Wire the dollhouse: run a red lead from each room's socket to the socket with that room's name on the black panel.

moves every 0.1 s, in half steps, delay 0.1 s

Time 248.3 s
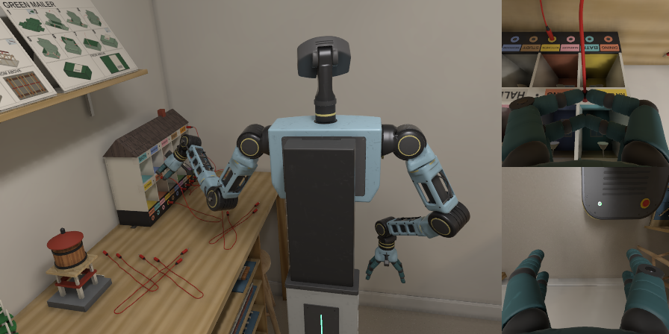C521 R612756582500600500404500527112t519434631i519566631m481566631r481434631e638661522 L390661653431570520472499404002t519508609i519490609m481495608r481505607e461658583

L479514499r500487489
L486506500t500492494i500513490m500509493r500491493
L489500500t500493495i500511491m500507494r500493495
L489498500
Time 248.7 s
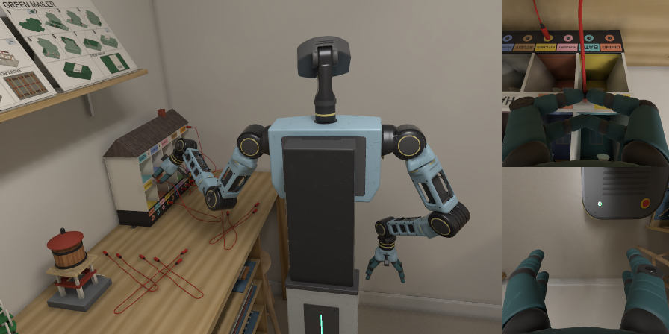C521 R612756582500600500404500527112t519434631i519566631m481566631r481434631e638661522 L386664653432570521471500404002t519508609i519490609m481495607r481505607e460658582

L487498502
L487498502
L487496502
L487498502
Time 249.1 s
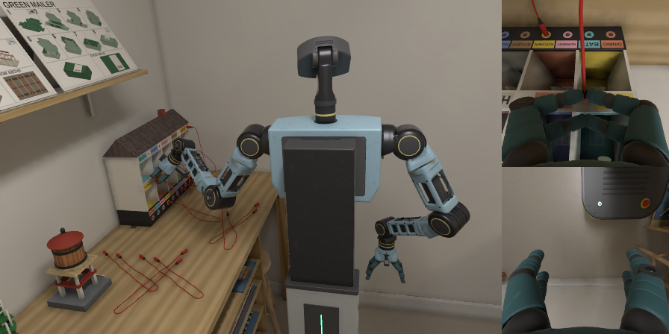C521 R612756582500600500404500527112t519434631i519566631m481566631r481434631e638661522 L384664654432570521471500404002t519508609i519490609m481495608r481505607e459657583

L486498500t500492494i500513490m500509493r500492493
Lt500491493i500514489m500511491r500489491
L490502499t500489491i500516486m500513488r500488489
Lt500488490i500518484m500514487r500486487
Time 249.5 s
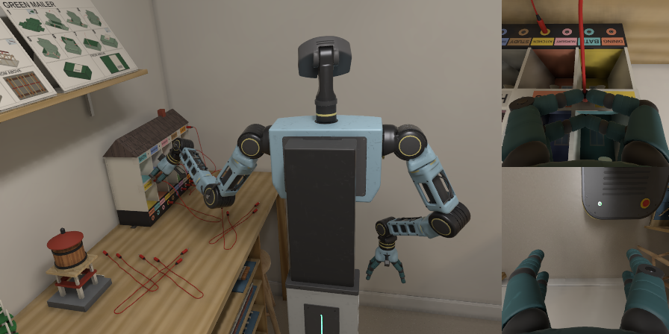C521 R612756582500600500404500527112t519434631i519566631m481566631r481434631e638661522 L383664654432570521471500404002t519508609i519490609m481495607r481505607e458656584

Lt500487489i500520482m500516485r500485485
Lt500486487i500521479m500517482r500483483
Lm500517483
L496500499502500507500t500484485i500523476m500519480r500481481
L496498499505500515500i500523475m500519479r500481480
L496498499508500524500t500484484r500481479
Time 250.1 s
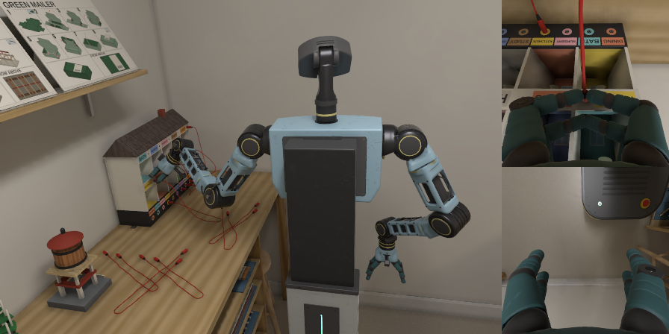C521 R612756582500600500404500527112t519434631i519566631m481566631r481434631e638661522 L383664654432570521471500404002t519508609i519490609m481495607r481505607e458656584

L493496499509500528500
L490496499508500527500
L486500500
L482502502
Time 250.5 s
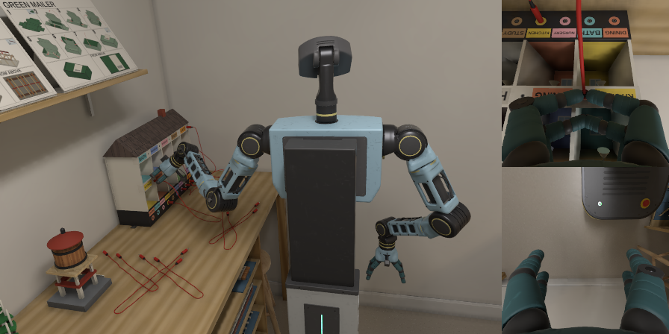C521 R613756582500600500404500527112t519434631i519566631m481566631r481434631e638661522 L383663654423559523471500404002t519508608i519490609m481495607r481504607e460659580

L476506502
L475506504501500501500
L473506502
L479504502
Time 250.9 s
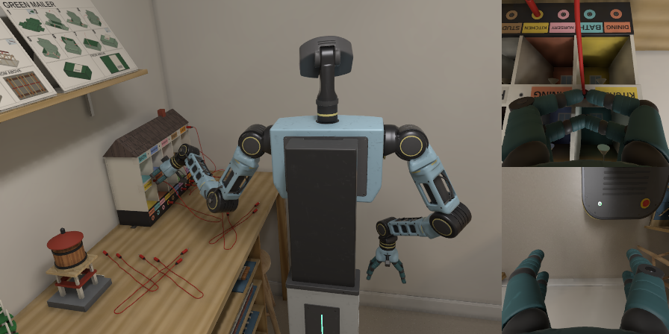C521 R613756582500600500404500527112t519434631i519566631m481566631r481434631e638661522 L381663654421556524471500404002t519508608i519490609m481495607r481504607e460659579

L479502502
hold
hold
L493500499
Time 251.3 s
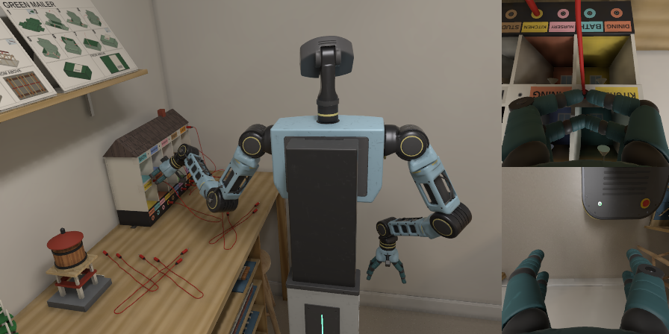C521 R613756582500600500404500527112t519434631i519566631m481566631r481434631e638661522 L381663654421556524471500404002t519508608i519490609m481495607r481504607e460659579

L503496497t500484486r500482480
L506496497t500489490i500518483m500513486r500487487
Lt500500497i500505494m500500496r500500497
Lt500508501i500494500m500489502r500511502
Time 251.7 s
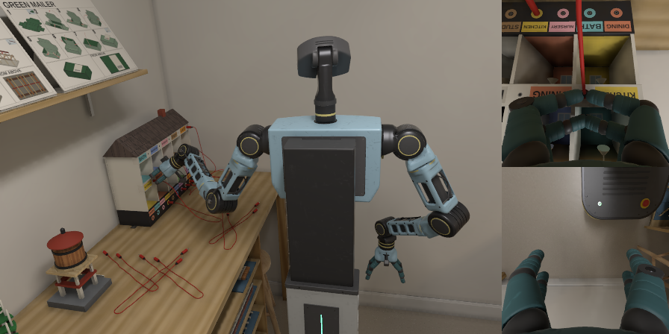C521 R612756582500600500404500527112t519434631i519566631m481566631r481434631e638661522 L381663654421556524471500404002t519508608i519490609m481495607r481505607e460659579

Lt500509501i500492500m500488502r500512502
Lt500509503i500490502
Lt500504501i500494501
Li500498501
